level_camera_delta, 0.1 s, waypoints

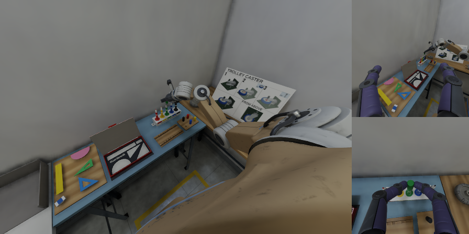R -54 451 590, -40 67 63, 85 0 53, 11, tips 0 -14 146, 0 14 146. L -436 273 -14, 26 7 96, 96 -8 -25, 126, tips 0 75 146, 0 -74 147. Base. Head -37 46. Camera 1499, 0 72 69, 100 0 0

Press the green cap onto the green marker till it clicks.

R494508506501498500489t500510496i500484494 L501500500500500500500 B501500500 E500499
